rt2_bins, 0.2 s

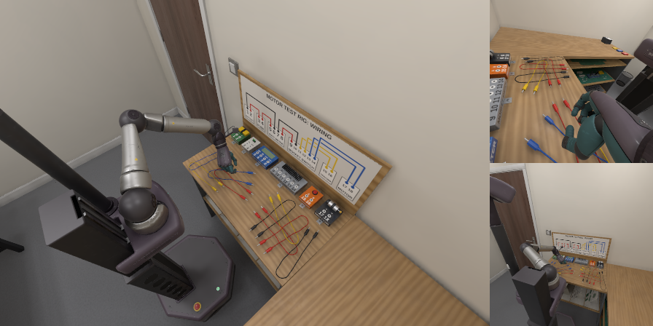R 499 65 933, 30 -26 -92, -65 -76 1, 9, tips 17 30 106, 18 65 108, 6 43 74, -10 40 66, -21 39 60. Base. Camera 174 -523 1862, 33 50 -80, 78 -62 -7

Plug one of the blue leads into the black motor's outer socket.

0 124 111 109 122 122 86 230 128 128 128 128 128 128 128 128 128 128 128 128 128 128 128 128 128 128
